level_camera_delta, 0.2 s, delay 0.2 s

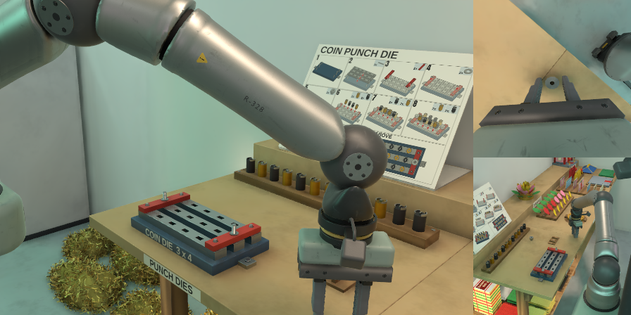R 138 379 515, 0 100 0, -100 0 7, 40. Base. Camera 405, 0 29 96, 100 -1 0

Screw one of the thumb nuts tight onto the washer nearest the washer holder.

R500504500500500500500 B500500500
